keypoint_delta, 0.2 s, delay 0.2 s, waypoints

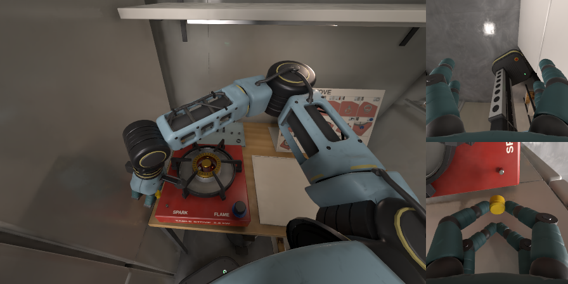R -181 399 193, -29 96 7, -20 1 -98, 16, tips 19 -16 130, 19 16 130, -19 4 131, -19 -6 131. L -458 267 -190, -4 100 -7, 13 8 99, 112, tips 19 66 131, 19 -66 131, -19 -66 131, -19 66 131. Base. Head -26 45. Camera 1399, 0 71 70, 100 0 0

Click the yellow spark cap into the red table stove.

R497533492494499483500499511t500512495i500480491m500479487r500522487 L501500500500499501500499501 B500500500 E497500
